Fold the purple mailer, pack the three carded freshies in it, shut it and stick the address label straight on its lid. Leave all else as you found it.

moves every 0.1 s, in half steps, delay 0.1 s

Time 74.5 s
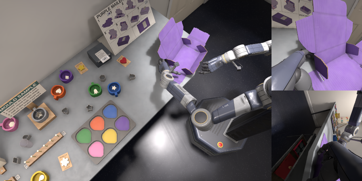C566 R615787419457581540431500427050t515502624i515592625m506544574r491541566l479539560e721767447 L562788422562566542563490423096t515530613i521377613m504377614r487376610l471382591e583730315

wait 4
R504498499 L503498498
hold
hold
R503500501
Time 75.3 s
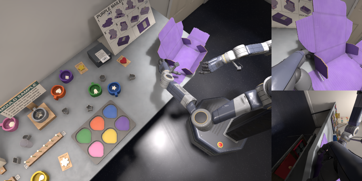C566 R615787419457581540431500427050t515502624i515592625m506544574r491541566l479539560e721767447 L562788422562566542563490423096t515530613i521377613m504377614r487376610l471382591e583730314

hold
R499500503 L504498499
R492498510 L511498498
R484494516e489510481 L516498494
R480494520e486512476 L520496494500498500500
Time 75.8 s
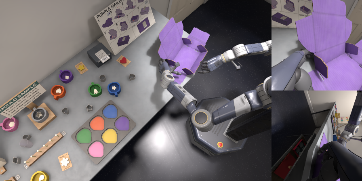C566 R613787421457581540431500427050t515502624i515592625m506544574r491541566l479539560e720768445 L564788421562566542563490423096t515530613i521377613m504377614r487376610l471382591e583730313

R480494520e484510479 L522494493499496498500
R482494517e483508482 L522492493495494496500
R484496513e486506486 L519488497491492494500
R488496511e486506490 L518488498490490492500
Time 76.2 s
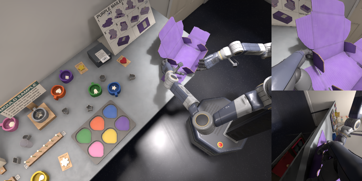C566 R608786425457581540432500427050t515502624i516592625m506544574r491541566l479539560e716770441 L568786420562566542566485426096t515530613i520376613m504377614r487376610l471382591e582726310

R488496511i499500500e486504493 L519488497492492491500i501501500
R488496511e486502497 L519488497492492491500
R488496508e487500502 L517488496492492491500
R490496507 L515492497493494493500
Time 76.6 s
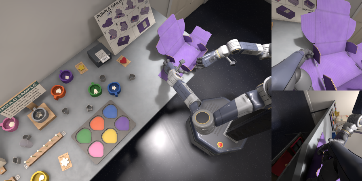C566 R605785427458581540432500427050t515502624i515592625m506544574r491541566l479539560e713770440 L572784419564565542569476432096t515530613i521378613m504377614r487376610l471382591e580719309

R493496504 L512494499495494496500
hold
L504498499499500498500
hold
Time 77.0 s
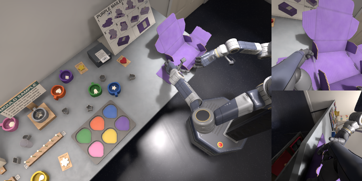C566 R604785427457581540431500427051t515502624i515592625m506544574r491541566l479539560e712770441 L573783419564564542571472435096t515530613i521378613m504377614r487376610l471382591e579716310

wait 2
Rt500497500i501503500m500500506r500499502
Rt500493500i503508500m499506525r500497515l501498508
Rt500489499i505509500m498531545r497517545l500504531
Rt500489499i505510500m499555543r495553553l496531547
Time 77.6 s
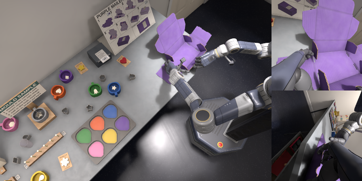C566 R604785427457581540431500427059t515497624i517598625m504545590r491538576l480537565e712770441 L573783419564564542570472435096t515530613i521378613m504377614r487376610l471382591e579716310

Ri502504500m502553526r496567537l493562535
Rm499531506r500551511l493561511
Rm499516500r502519498
Rr501507498
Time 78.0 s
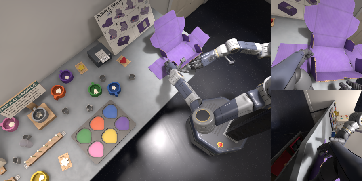C566 R604785427457581540431500427096t515488623i521606624m506599626r487603623l473597606e712770441 L573783419564564542570472435096t515530613i521378613m504377614r487376610l471382591e579716310

Rl500504498
R500500500t500510501i500495501m499493499r500495500l500495503
R495500496500508500500t500516501i500489501m500488499r500488500l500491504 L502498499
R491500489501518502500t500515501i500487501m500489500r500488500l500491504 L501498497501500502500
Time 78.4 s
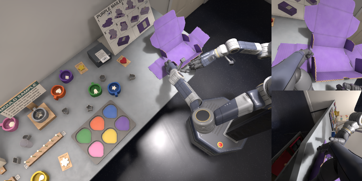C566 R604785427458581541431500428093t515494624i521602625m504602625r488602622l472601604e711770441 L573783419564564542570472435096t515530613i521378613m504377614r487376610l471382591e579716310

R484500479500528500500t500512500i500488500m500488500r500488500l501493503 L499498496
R480498477498534501500t500512500i500489500m500488500r500488500l501490502 L498498494501502502500
R482492481495534503500t500513500i500489500m500488500r500488500l500482502 L497500492501502502500
R489486488490534507500t500512500i500489500m500488500r500488500l500486501 L496502491502502503500
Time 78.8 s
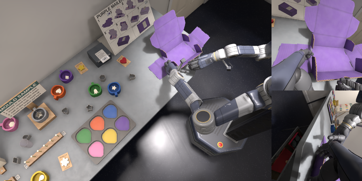C566 R600785424467581548417499445060t515511625i521586626m504586625r488586622l473588609e704770439 L572783418564564542570474434096t515530613i521378613m504377614r487376610l471382591e579717308

R500480493486532507500t500510500i500489500m500488500r500488500l500488500 L495500489502502503500
R509478496482530509500t500509500i500488500m500488500r500488500l500496500 L494500487502502503500
R512476499481530511500t500500499i500498500m500499500r500495500 L493500486505502504500
R513474501479528512500t501513497i500492498m500496499r500495500l500496500 L493500486505502504500
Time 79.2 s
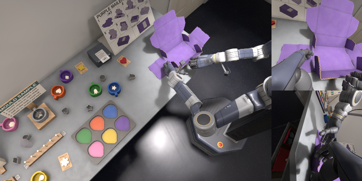C566 R600781422474585545406489467034t515523625i521572626m504572625r488571622l472574609e703771436 L570784415563565542570477432096t515530613i521378613m504377614r487376610l471382591e582720305

R514474503479528512500t500503500i500496500m500496500 L491502487503502505500
R514476503481528511500t499502501m500495500 L489502491503502505500
R513478506482528512500t499499500i499500500m500499500 L488502493504504502500e504512499
R512482507483530514500t501519494i499490497m500495498 L488502496504504502500
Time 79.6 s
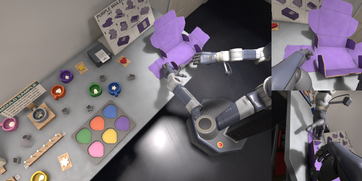C566 R603776423476590537403478491026t515527624i521568626m504568625r488568622l472570609e704772432 L568785413562565543569481430096t515530613i521378613m504377614r487376610l471382591e583723304

R510486508486530514500t500499500i500499500m500499500 L486502500503504505500
R511490509487530516500 L488502503503504505500
R509494511489530517500t499489503 L487502506502504503500
R506498513492530517500 L488502508502504503500
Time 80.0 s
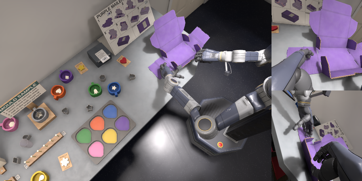C566 R605773424474591532407467516023t515528624i521566625m504567625r488568622l472570609e707773428 L564785413562566543567485428096t515530613i521378613m504377614r487376610l471382591e584726305

R506504516493530519500i500501500 L488502508504504502500
R507506517496532519500 L486502507504504502500
R505508518496532519500 L486502507502504503500
R504508517496530519500 L488502508502504503500
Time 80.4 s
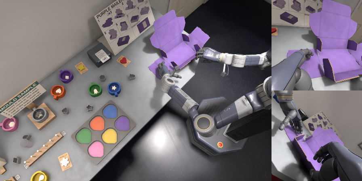C566 R605774428469588536419456539026t515526624i521567625m504567625r488568622l472570609e710773425 L561786414562566543565488425096t515530613i521378613m504377614r487376610l471382591e584729309

R504508517496530519500 L488502508
R502512518496530519500 L490500507501504502500
R500518522496530519500 L489500505502504503500
R497522524497526517500 L492500506
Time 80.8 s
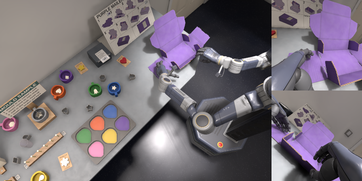C566 R605777432465585541438447557026t515526624i521567625m504567625r488568622l472570609e708773426 L558787416562566542563490423096t515530613i521378613m504377614r487376610l471382591e583730312

R493528522498516508500 L496500505501502502500
R489532519499506503500 L497500502
R489528517 L498500501
R494522513 L498498501501500502500
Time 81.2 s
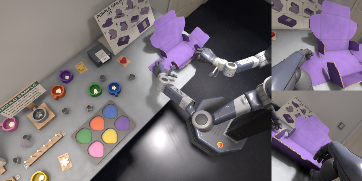C566 R603783437464583543447444564026t515526624i521567625m504567625r488568622l472570609e707773427 L556787417562567542562491422096t515530613i521378613m504377614r487376610l471382591e583731313

L501498502
R501502502
hold
hold
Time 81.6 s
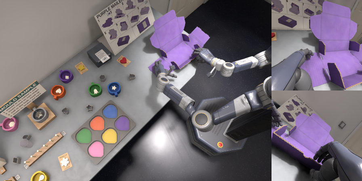C566 R602785438464583543447444564026t515526624i521567625m504567625r488568622l472570609e707773427 L556787417561567542562492422096t515530613i521378613m504377614r487376610l471382591e583731313

Rt500505500i500495500m500496500r500495500l500495500
hold
Rt500505500i500495500m500495500r500495500l500495500
Rt500504500i500495500m500495500r500495500l500494500
Rt500504500i500495500m500495500r500495500l500494500
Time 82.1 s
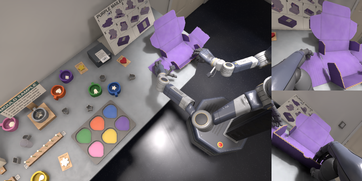C566 R602785438464583543447444564016t515531624i521562625m504563625r488563622l472565609e707773427 L556787417561567542562492422096t515530613i521378613m504377614r487376610l471382591e583731313

Rt500504500i500495500m500495500r500495500l500494500
Rt500504500i500495500m500495500r500495500l500494500
Rt500504500i500495500m500495500r500495500l500494500
Rt500505500i500494500m500495500r500495500l500495500
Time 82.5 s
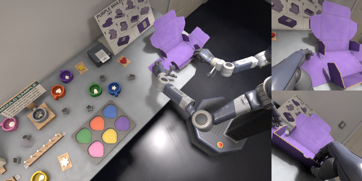C566 R602785438464583543447444564005t515536624i521556626m504557625r488556622l472557610e707773427 L556787417561567542562492422096t515530613i521378613m504377614r487376610l471382591e583731313

Rt500505500i500495500m500495500r500495500
R504500499t500503500i500498499
R512500499500494500500t501508497i500495498m500499499r500495500l501496500
R519500497500488500500t502518492i499490495m500497497r500497499
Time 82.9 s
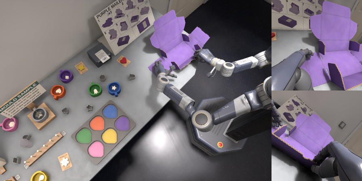C566 R602785438464583543447444563000t515537625i521552626m504553626r487552622l472553609e709773425 L556787417561567542562492422096t515530613i521378613m504377614r487376610l471382591e583731313

R528500496498486501500t503527487i499488494m500495496r501496498
R530498494498482501500i499489494r501496498e572486402
R531498496500480500500t503528488i499488494m501495498r501497499
R531500496501482502500i498486494r500498499
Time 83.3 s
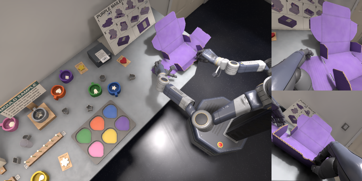C566 R608785437459583537438445555000t515539624i522552626m504551624r488550622l473549610e724770406 L556787417561567542562492422096t515530613i521378613m504377614r487376610l471382591e583731313

R527500497501484502500t502526489r500497499
R521500498500488500500
hold
Ri501484493
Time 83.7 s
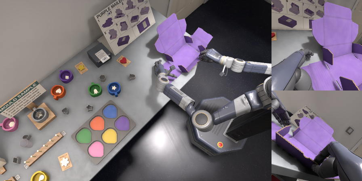C566 R612785436456583534433444549000t515540624i518553626m505552625r487550622l473549610e731767399 L556787417561567542562492422096t515530613i521378613m504377614r487376610l471382591e583731314

hold
hold
R503500501500494500500 L505498504
R503500501500490500500 L506500508500502500500
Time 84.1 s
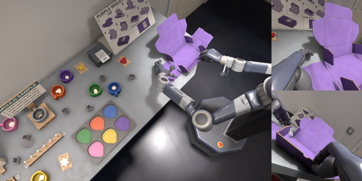C566 R612785436455583533432444548000t515540624i520553626m505552624r487550622l473549610e731767399 L556787417561567542562492422096t515530613i521378613m504377614r487376610l471382591e583731314

R503500501498488501500 L511500517500504500500
R503500501498490501500 L515500523500504500500e492494517
L520500527500506500500
L523500528500510500500
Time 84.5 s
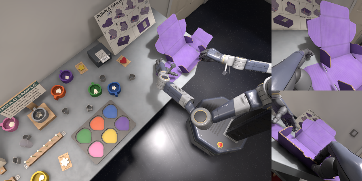C566 R612785436453583530430444544000t516540624i520553626m505552624r487549622l473549610e732767399 L559788422563567539559491420096t515530613i521378613m504377614r487376610l471382591e582731317

L521500524500510500500
L519498518499506498500
L511498509
L505498504500502500500
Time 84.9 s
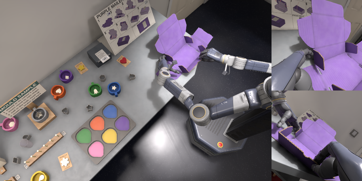C566 R612785436453583530430444544000t516540624i520553626m505551624r487549622l473549610e732766399 L562788425566566536555491417096t515530613i521377612m504377614r487376610l471382591e581731321

hold
Li500501501
L503498501
L493498504
Rt501524489i499482492r501498499 L488498511501504502500i501501501
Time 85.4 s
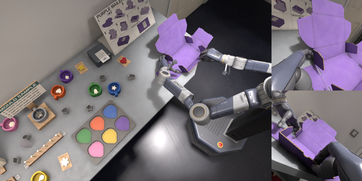C566 R612785436453583530430444544000t516540624i520553626m505551624r487549622l473549610e732766399 L562788426566566536555491417096t515530613i520377613m504377614r487376610l471382591e581731322

L495498518500512500500
R501498502 L506498520497518499500
R498496504495502496500t498525489i494485494m499496499 L512494511497512499500
R496496505491506489500 L516492502494502499500
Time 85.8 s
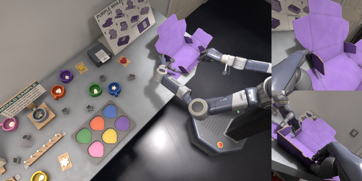C566 R612785436453583530430445545000t519539625i527552626m505550624r488548621l473549610e731767400 L561788429569566529547490412096t515530613i521377613m504377614r487376610l471382591e580730330

R493494507484512484500i493485493m500498499 L516492494492498496500
R489492509481516479500 L516492492492496496500
R488492511479514476500i496483492r500497498 L514492493493494497500
R487494513476514475500 L516492494493494497500e493480486
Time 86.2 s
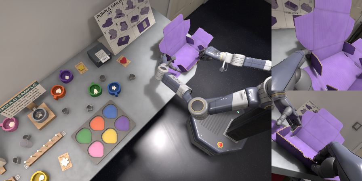C566 R610784437467592523428460557000t515540624i522552626m504552625r488550622l473549610e719772413 L564786428570566527549484414096t515530613i521377613m504377614r487376610l471382591e579728327

R488496515473512474500 L516492494492494496500
R488496515473510474500i496485494m500495498r501495497l500498499 L516492494491492494500
R487498516473506474500 L516492494492492496500
R487498516475506476500 L516492494492492496500
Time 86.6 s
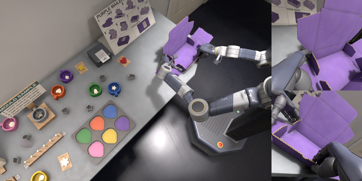C566 R608783440487599506428486568000t514539624i520551626m504552625r487551622l472549609e701771434 L567784427571565528553477418096t515530613i521376613m504377614r487376610l471382591e578724323

R490500514478506481500 L511492495493494497500i500502501
R492500510484504487500 L509494496496496498500
R497500507491502494500
Li500503501
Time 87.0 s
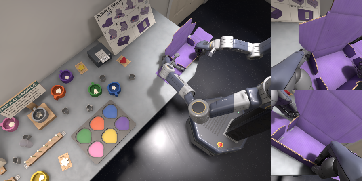C566 R606783441501600492429506570000t513538625i517550625m504551625r487551621l471549609e692768441 L568783426571564529556473422096t515530613i521376612m504375614r487376610l471382591e577722322

Lm500502501
hold
Li500503502
Lm500502501
